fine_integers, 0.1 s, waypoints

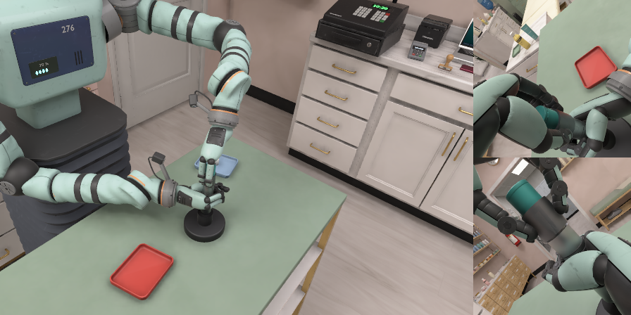R 547 87 103, 34 94 0, 94 -34 0, 0, tips 19 52 93, 17 35 60, 4 33 58. L 533 37 160, 0 1 -100, -45 89 1, 20, tips 13 -22 104, 20 -54 105, 5 -55 105. Base. Camera 887 -428 664, -42 68 -61, 80 59 10
54693,8747,10299,-14604,-10206,-14570,0,1885,5212,9279,1693,3529,5955,400,3331,5832,53322,3704,16022,-7206,30571,225,2002,1298,-2207,10422,1968,-5413,10496,451,-5526,10510,0,0,0

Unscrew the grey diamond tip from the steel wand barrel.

54695,8628,10316,-14626,-10167,-14619,0,2010,6108,8633,1655,3531,4982,422,3669,5386,53285,3544,16095,-11071,29391,74,570,1462,-3962,9854,1823,-4515,10233,445,-4490,10128,-5,6,8
